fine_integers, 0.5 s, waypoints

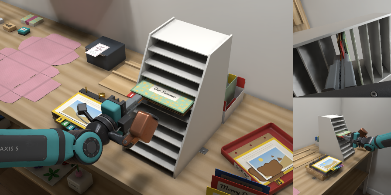R 735 -284 201, 99 -16 0, 0 0 100, 1. Base. Camera -3 -709 884, 69 37 -62, 46 -89 -2
73462,-28378,20099,12837,10853,10874,82,0,0,0

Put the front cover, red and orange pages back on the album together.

66707,-27224,20644,12840,10847,10881,0,-12,0,0
